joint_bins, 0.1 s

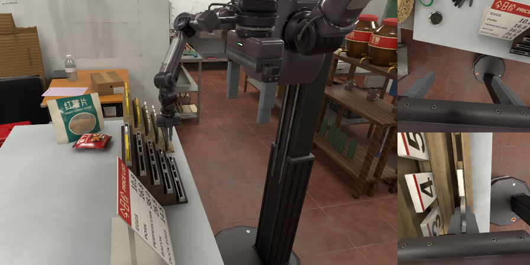R joints 71 59 -123 96 -41 -14 40, 356 -327 63, 0 0 -100, -99 11 0, 7. L joints -3 138 0 101 -74 47 109, 406 453 547, 0 0 -100, 0 -100 0, 110. Torso joints 935. Base. Camera 664 895 743, -31 -83 -46, -94 34 3

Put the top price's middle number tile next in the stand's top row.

129 129 128 130 127 128 128 0 128 128 128 128 128 128 128 255 128 128 128 128
